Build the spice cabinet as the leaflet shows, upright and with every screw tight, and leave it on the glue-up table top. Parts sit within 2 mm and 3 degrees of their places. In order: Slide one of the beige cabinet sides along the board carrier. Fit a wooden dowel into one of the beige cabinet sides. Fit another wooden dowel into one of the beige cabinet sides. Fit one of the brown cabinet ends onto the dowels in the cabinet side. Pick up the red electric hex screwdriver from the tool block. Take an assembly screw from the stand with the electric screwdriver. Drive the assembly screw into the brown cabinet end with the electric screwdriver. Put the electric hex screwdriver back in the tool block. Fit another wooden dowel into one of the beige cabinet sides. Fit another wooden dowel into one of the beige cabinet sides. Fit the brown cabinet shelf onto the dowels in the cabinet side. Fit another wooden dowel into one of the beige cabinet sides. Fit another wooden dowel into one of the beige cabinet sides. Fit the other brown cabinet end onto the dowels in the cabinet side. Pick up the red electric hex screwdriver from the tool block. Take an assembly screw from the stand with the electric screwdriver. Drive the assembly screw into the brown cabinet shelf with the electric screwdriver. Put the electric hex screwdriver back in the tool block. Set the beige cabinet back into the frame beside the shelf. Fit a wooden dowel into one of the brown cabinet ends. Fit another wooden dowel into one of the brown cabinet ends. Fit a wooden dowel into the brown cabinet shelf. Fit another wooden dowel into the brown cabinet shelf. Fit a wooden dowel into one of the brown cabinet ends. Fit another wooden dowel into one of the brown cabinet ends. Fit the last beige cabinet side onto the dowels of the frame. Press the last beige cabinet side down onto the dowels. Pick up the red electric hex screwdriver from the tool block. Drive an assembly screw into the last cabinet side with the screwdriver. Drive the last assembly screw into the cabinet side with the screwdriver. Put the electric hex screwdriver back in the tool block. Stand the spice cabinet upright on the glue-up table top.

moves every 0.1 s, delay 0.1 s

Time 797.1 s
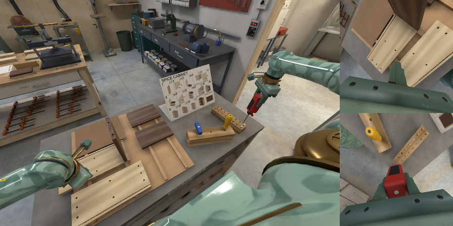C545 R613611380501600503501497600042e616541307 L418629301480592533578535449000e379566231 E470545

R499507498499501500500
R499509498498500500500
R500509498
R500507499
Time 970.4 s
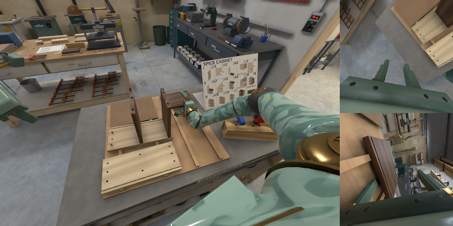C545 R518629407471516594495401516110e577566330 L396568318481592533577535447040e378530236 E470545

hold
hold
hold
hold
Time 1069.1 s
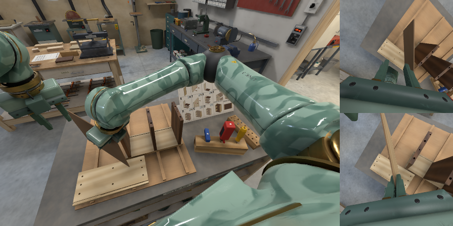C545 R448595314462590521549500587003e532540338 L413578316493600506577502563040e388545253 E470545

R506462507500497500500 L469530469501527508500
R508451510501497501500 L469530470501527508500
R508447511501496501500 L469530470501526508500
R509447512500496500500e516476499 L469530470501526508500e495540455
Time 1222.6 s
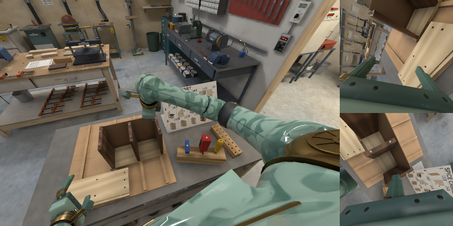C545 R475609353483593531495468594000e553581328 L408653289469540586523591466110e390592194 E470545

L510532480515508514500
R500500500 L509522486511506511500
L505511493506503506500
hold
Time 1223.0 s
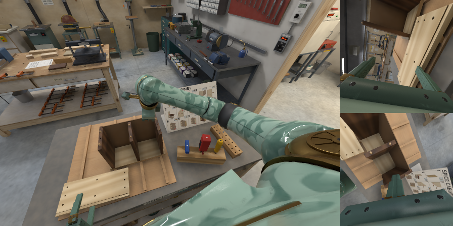C545 R475609353482593532495467594000e553581328 L412665281474517595503598483110e398600194 E470545

L499500500
hold
hold
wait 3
L500502500
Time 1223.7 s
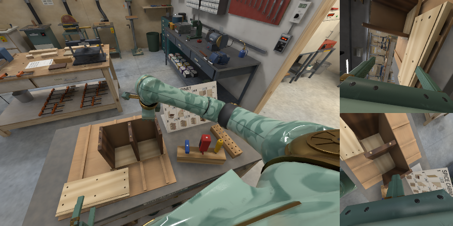C545 R475609353482593532495467594000e554581328 L412665281474516595502599484110e398600194 E470545

L500506500
L500510500
L500512501499500500500
L500513501
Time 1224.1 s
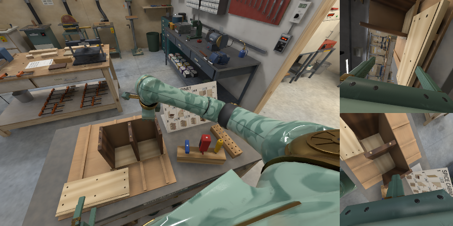C545 R475609353482593532495467594000e554581328 L412668281474516595502599484110e399601195 E470545

L500512501499501499500
L499509500
L499505501
L499502506
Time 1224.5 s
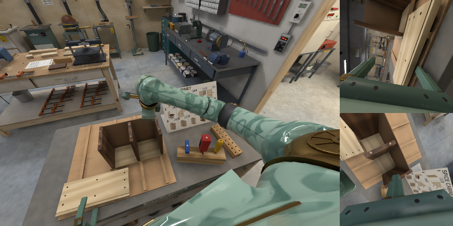C545 R475609353482593532495467594000e554581328 L412673282475518595503598482110e402603197 E470545

L498501511
L496500513
L497500511499500500469
L499501507498500500500
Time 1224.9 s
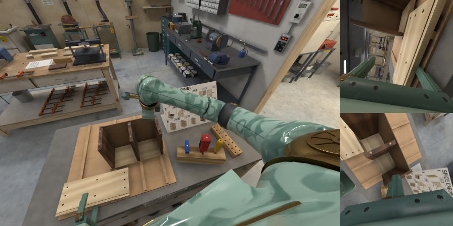C545 R475609353482593532495467594000e554581328 L411674286475518595503598482110e402603200 E470545

L500501503496500499460
L500502501495500498460
L500503500495500499460
L500502499495500499460
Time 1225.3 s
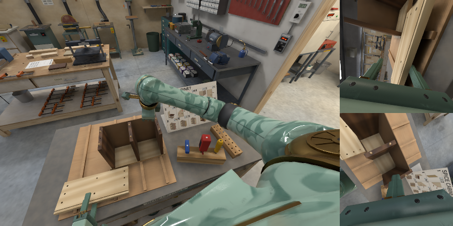C545 R475609353482593532495467594000e554581328 L411674287475524594504597476061e401603200 E470545

L501502499495500499460
L501501499497500499484
hold
L500499500
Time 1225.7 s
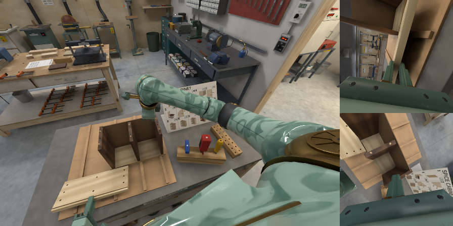C545 R475609353482593532495467594000e554581328 L411675287476530592506595471016e400601200 E470545

L500499500500500500492
L500499500500500500492
L500499500500500500492
hold
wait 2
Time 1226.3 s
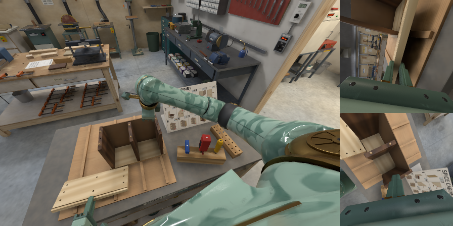C545 R475609353482593532495467594000e554581328 L411675287476530592506595470016e399601200 E470545

hold
hold
hold
L499499500
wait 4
L500499500
hold
hold
R495497491499495498500 L500493500
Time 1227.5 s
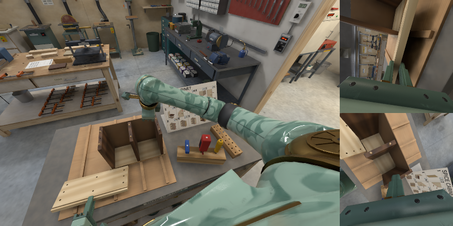C545 R475609353482593532495467594000e554581328 L410675287476530592506595470016e399601200 E470545

R488494481498490495500 L500485500501500501500
R481491469497484493500 L503473498502502504500
R476489461496479492540 L507466494502505508500
R474488457496477491540 L515468488503510516500e486487491
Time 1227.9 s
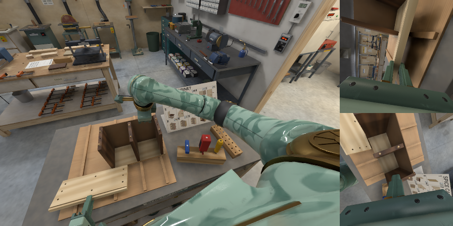C545 R469606344484595526476471593000e545577330 L411668286477530592502595469016e395597196 E470545

R474488456496477491540 L521476484504515523500
R474488456495476492527e462486498 L525482483504517526500
R474487457494476493500e462487495 L524483483504517526500
R474487457494476493500 L524483485504517526500
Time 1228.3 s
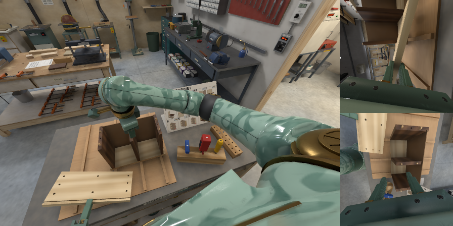C545 R459602328489598517446480582055e533572331 L419660281487523597470592474016e391593194 E470545

R474488457495476493500e463477495 L522483488505516526500
R474488456494476494500 L519482493507515526500
R476488459494478495500 L516482497508514526500
R480489467495482496500 L514482502509514526500
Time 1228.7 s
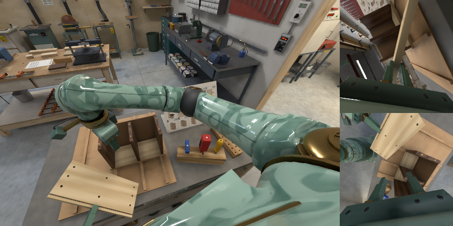C545 R446596307496600504416494555055e513562326 L429652276507515599429570494016e387589193 E470545

R486492476496487497500 L511482506510513525500
R493496487498493499500 L508482511512513525500
R499499496499497500500 L507482514513513525500
L506483516513512525500
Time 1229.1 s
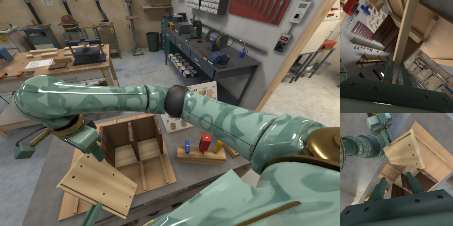C545 R441594299500600500409500541055e507560323 L433646278521507598411542516016e385586196 E470545

L505483515513511524500
L503486512511509519500
R500499499 L502489509508507514500
L502494504505504507500
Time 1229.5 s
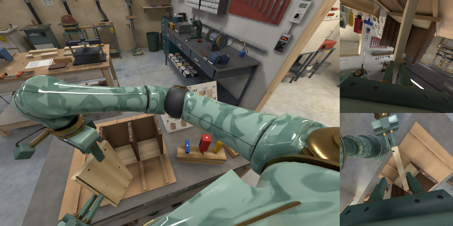C545 R441594299500600499408500540055e507560323 L435639285537501593407502537016e381582202 E470545

Le499498505
hold
hold
hold
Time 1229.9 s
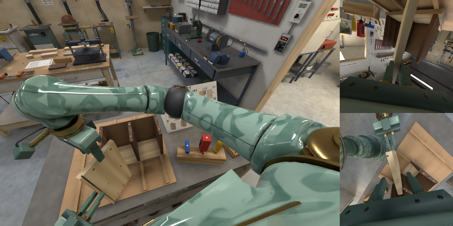C545 R441594299500600499408500540055e507560323 L435639285540501592408498540016e381582203 E470545

L500498500502500499500
hold
hold
R501504500
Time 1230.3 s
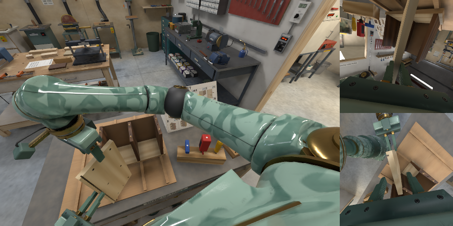C545 R441594299500600499408500540055e507560323 L435638286540500592408498540016e381582203 E470545

R502508501501500501500
R503513501e505507501
R503517501e505509500
R502518501
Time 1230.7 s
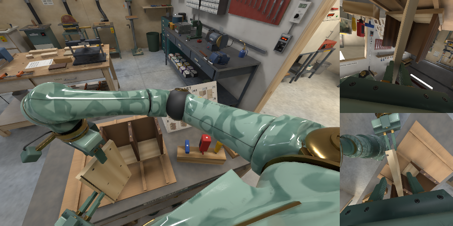C545 R442599299499600500408499540055e509564323 L435639286540500592408498540016e381582203 E470545

R501517500
R500514500
R500510500
R500505499
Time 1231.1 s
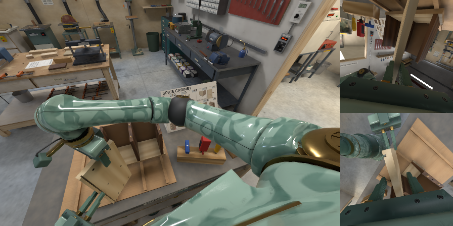C545 R442605299499600500408499540055e510568321 L435639286540500592408498540016e381582203 E470545

hold
hold
R501499500501500500460
R501499500501500500460
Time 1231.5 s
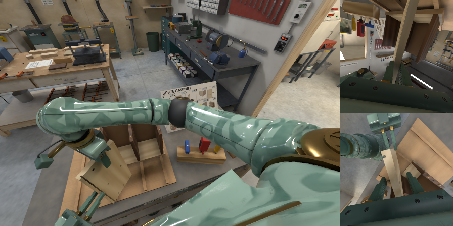C545 R442606299499600501408499540034e510569321 L435639286540500592408498540016e381582203 E470545

R501499500500500500466
hold
hold
R500500499
L501499500500500500534
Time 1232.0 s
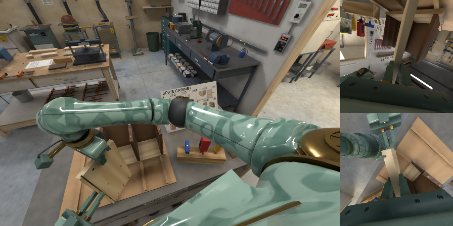C545 R442606299499600501408499540016e510569321 L435639286540500592408498540016e381582203 E470545

hold
L501499500
hold
hold
hold
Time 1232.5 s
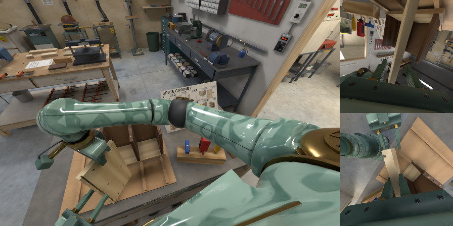C545 R442606299499600501408499540016e510569321 L435638286540500592408498540050e381582203 E470545

hold
hold
R501496500 L501500499
hold
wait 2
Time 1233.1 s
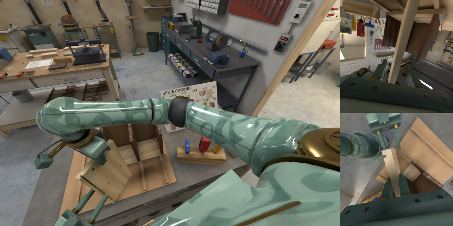C545 R442606299499600501408499540016e510568321 L435639285540500592408498540050e381582203 E470545

L496496488
R500498499500501500500 L492491478501499500500
R500498499500508500500 L493481480
R500498499500516500500 L497474488
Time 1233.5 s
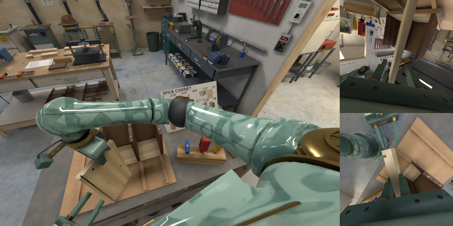C545 R442606299499600500410499544016e510568322 L433635279539500592408498539050e379578198 E470545

R501498500500526500500e500494503 L499481495
R501498500500535500500
R500498500501538500500 L501499500
R500498500501539500500
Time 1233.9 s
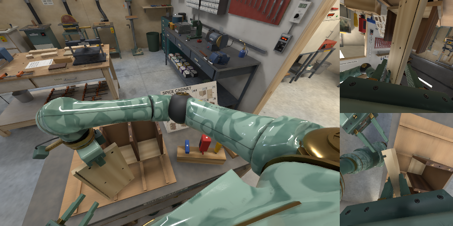C545 R442606299499600501434499575016e510566323 L432630278539500592408498539050e377574195 E470545

R500497499500538500500e500489504
R501497499500538500500
R501498500500538500500
R500498501500539500500
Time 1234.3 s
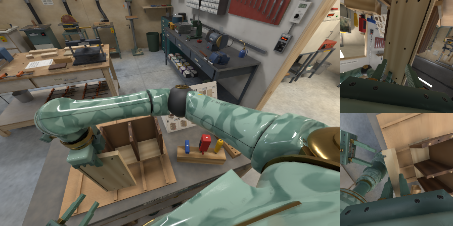C545 R442606299500600501492499600016e510559325 L432630278539500592408498539050e378575195 E470545

R500498500500539500500e499489503
R500498499500538500500
R500498499500538500500
R500497500500539500500
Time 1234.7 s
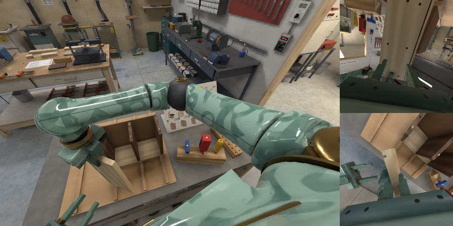C545 R442605299500600500547499588016e509554326 L432630278539500592408498539050e378575195 E470545

R500498500501539500500e498489501
R500498500501538500500 L501499499500501500500
R500498499500537500500
R500498500500538500500 L500500500
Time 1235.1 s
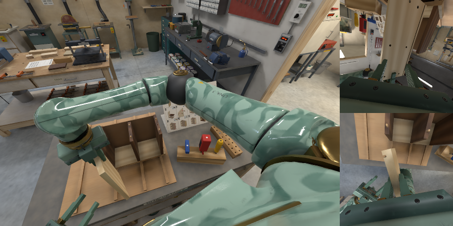C545 R442606299501600500587499549016e509549327 L433630278540500592408498540050e377574195 E470545

R500497500500539500500e499489501 L500500500
R500497500500539500500
R501498500500538500500
R501498500500537500500
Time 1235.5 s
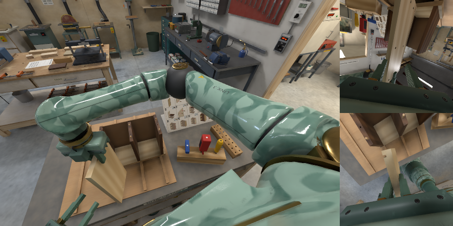C545 R441605299501600499600499493016e509544327 L432630278540500592408498540050e377574195 E470545

R501498499500530500500
R500498500501522500500
R500498499501512500500
R500498500500504500500
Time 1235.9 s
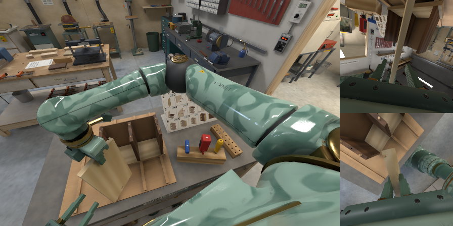C545 R441605299501600500592499460016e508541327 L432630278540500592408498540050e377574195 E470545

hold
R501498500
hold
hold
hold
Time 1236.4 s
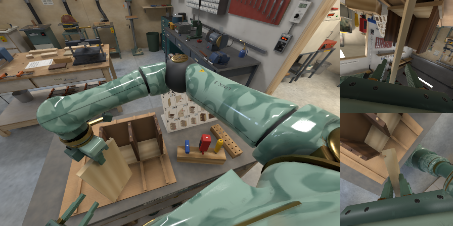C545 R441605299501600499592499460016e508541327 L432630278540500592408498540050e377574195 E470545

hold
L502499505
L504498511
L507496517499501499500
L508496521498501499500
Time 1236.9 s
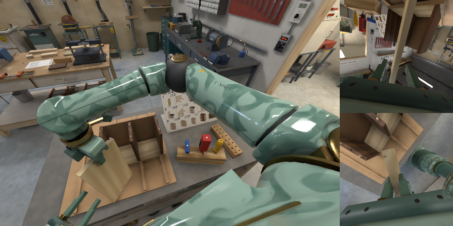C545 R441605299501600499592499460016e508541327 L434629282540500592408499540050e378575198 E470545

L509497522
L510499522
L510500522
L510500521
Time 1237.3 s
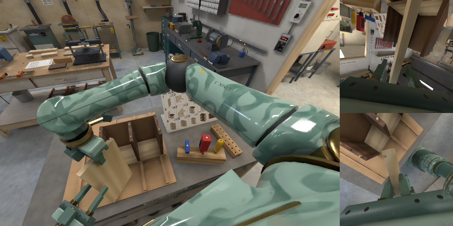C545 R441605299501600499592499460016e508541327 L438628292540501591409500540050e379578204 E470545

L508500516
L506499512e502502512
hold
hold
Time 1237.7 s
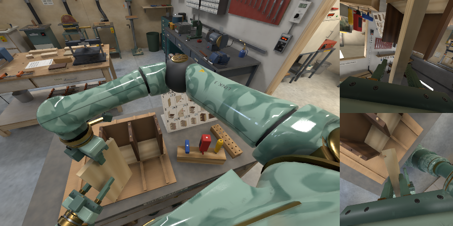C545 R441605299501600499592499460016e508541327 L440628298540501591409500540050e380580209 E470545

L501500499
L501500500500500500460
L501499500500500500460
L500499500500500500472
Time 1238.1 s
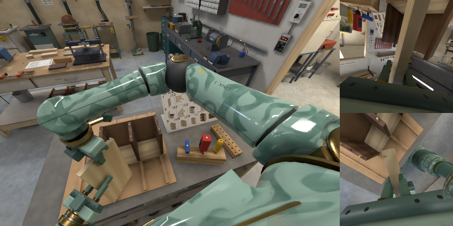C545 R442605299501600499592499460016e508541327 L440629298540501592408500540016e380580209 E470545

L501499499
R500499500501500500534
hold
hold
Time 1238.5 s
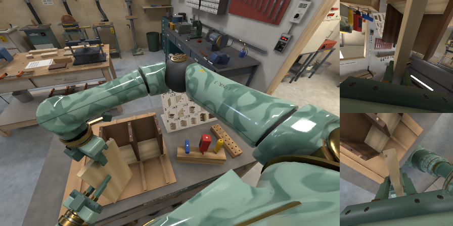C545 R441605299501600500592499461050e508540327 L440629297540502592408500540016e380580209 E470545

hold
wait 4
R500501499 L500497500
hold
R501500499
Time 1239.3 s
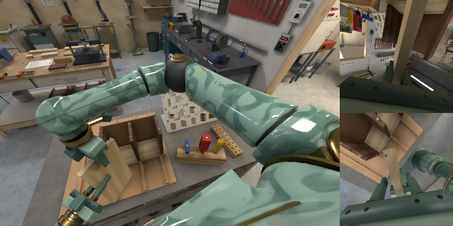C545 R441606299501600500592499460050e508541327 L440628298540501592408500540016e380580209 E470545

hold
hold
R500491500
R501482500
R503471503500497501500e504473501
